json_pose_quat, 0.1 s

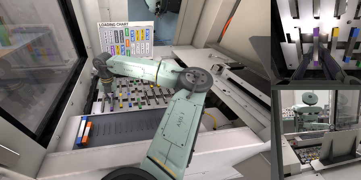R 692 67 78, 0 0 -100, 0 -100 0, 14. Base. Head -8 41. Camera 239 -11 542, 75 -10 -66, -14 -99 0
{"arm": {"position": [0.692, 0.067, 0.078], "rotation": [0.001, 1.000, 0.000, -0.001], "gripper": 0.014}, "base": [0.000, 0.000, 0.000], "head": [-0.137, 0.718]}

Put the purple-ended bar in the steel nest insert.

{"arm": {"position": [0.692, 0.067, 0.077], "rotation": [0.000, 1.000, 0.000, 0.000], "gripper": 0.024}}
